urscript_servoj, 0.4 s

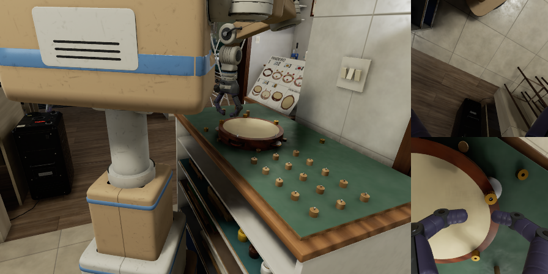R joints 89 26 -109 90 -71 -2 98, 408 -228 970, 1 -1 -100, 56 83 0, 29, tips 0 -23 130, 0 22 131. L joints 99 55 -116 134 -73 -9 137, 266 322 1004, 0 0 -100, -87 49 0, 126, tips 0 101 126, 0 -101 129. Torso joints 643. Base. Camera -556 -280 1290, 91 13 -40, 15 -99 3
servoj([1.5552, 0.4539, -1.8995, 1.5637, -1.2333, -0.0297, 1.7102]) # right
rq_move(197) # right
set_thumb([0.000, -0.023, 0.130]) # right
set_index([0.000, 0.022, 0.131]) # right
servoj([1.7253, 0.9568, -2.0237, 2.3321, -1.2656, -0.1618, 2.3883]) # left
rq_move(0) # left
set_thumb([0.000, 0.101, 0.126]) # left
set_index([0.000, -0.101, 0.129]) # left
set_torso([0.643])
set_base([0.000, 0.000, 0.0000])

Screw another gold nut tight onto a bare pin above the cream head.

servoj([1.5768, 0.7258, -1.9361, 1.6209, -1.2265, -0.0817, 1.6586]) # right
servoj([1.7218, 0.9560, -2.0249, 2.3298, -1.2631, -0.1657, 2.3864]) # left
set_thumb([0.000, 0.102, 0.126]) # left
set_torso([0.645])
set_base([0.000, 0.000, 0.0001])
